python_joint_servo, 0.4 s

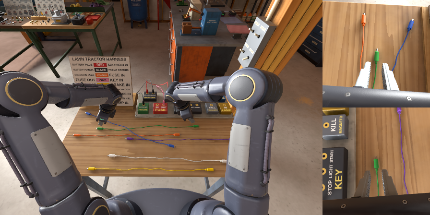R joints -16 48 5 89 -52 72 -42, 504 -163 85, 2 -47 -88, -100 -4 0, 22. L joints 5 36 10 99 -63 65 -52, 487 313 85, 3 47 -88, 100 -6 0, 22. Torso joints 540. Base. Head 0 49. Camera 52 1 692, 66 0 -75, 0 -100 0
right.servo_j([-0.276, 0.834, 0.087, 1.560, -0.910, 1.264, -0.736])
right.gripper.move(0.022)
left.servo_j([0.094, 0.637, 0.166, 1.731, -1.095, 1.139, -0.911])
left.gripper.move(0.022)
torso.move(0.540)
base.move(0.000, 0.000, 0.000)
head.move(0.001, 0.851)

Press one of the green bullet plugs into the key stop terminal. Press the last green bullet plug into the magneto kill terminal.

right.servo_j([-0.288, 0.863, 0.065, 1.555, -0.935, 1.272, -0.718])
left.servo_j([0.076, 0.662, 0.142, 1.739, -1.139, 1.141, -0.867])
head.move(-0.001, 0.851)
